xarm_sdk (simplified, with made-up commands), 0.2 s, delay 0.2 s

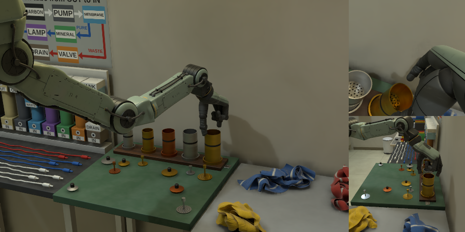R 869 -34 154, 0 0 -100, 100 2 0, 48, tips 19 10 149, 19 102 150, 8 53 86, -13 49 77. Base. Camera -595 -1107 895, 71 61 -36, 64 -77 -4
arm.set_servo_cartesian([869.2, -33.7, 153.8, -180.0, 0.0, 90.9])
arm.set_gripper_position(356)
arm.move_thumb(19.3, 10.2, 148.8)
arm.move_index(19.5, 102.0, 149.8)
arm.move_middle(8.3, 53.2, 85.8)
arm.move_ring(-13.3, 48.8, 76.6)
base.move(0.0, 0.0, 0.0)

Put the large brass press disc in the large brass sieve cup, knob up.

arm.set_servo_cartesian([869.2, -33.7, 155.8, -179.8, 0.0, 90.9])
arm.set_gripper_position(353)
arm.move_thumb(19.3, 9.8, 148.8)
arm.move_index(19.4, 101.6, 149.8)
arm.move_middle(8.3, 52.3, 89.0)
arm.move_ring(-13.3, 48.5, 79.0)
base.move(0.1, 0.0, 0.0)
